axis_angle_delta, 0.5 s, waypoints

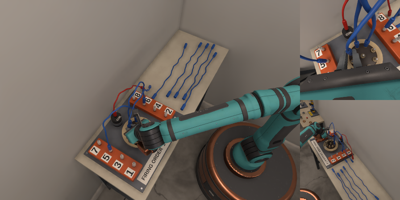R 767 136 135, 50 -40 -76, -63 -78 -1, 16. Camera 625 523 1014, 8 -53 -84, -98 -17 2

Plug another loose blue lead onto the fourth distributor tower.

position: 0.4 -0.5 -0.6; rotation: -0.74 -0.45 -0.49 0.2; gripper: 0.0
